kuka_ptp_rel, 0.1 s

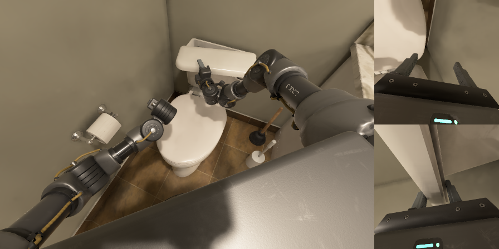R joints 73 24 -147 64 51 -59 16, 761 -323 266, 99 -12 0, 0 0 -100, 43. L joints 41 -3 -71 78 20 -80 2, 608 -59 204, 68 1 -73, 56 64 53, 90. Torso joints 549. Camera 118 -25 815, 50 -18 -85, -34 -94 0

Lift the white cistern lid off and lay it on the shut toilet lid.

R: PTP_REL {A1 -0.18, A2 0.45, A3 -0.06, A4 0.85, A5 2.22, A6 0.66, A7 -2.09}
R: GRIP(32.9)
L: PTP_REL {A1 1.18, A2 0.87, A3 -2.30, A4 0.09, A5 -0.03, A6 2.50, A7 -0.43}
L: GRIP(87.0)
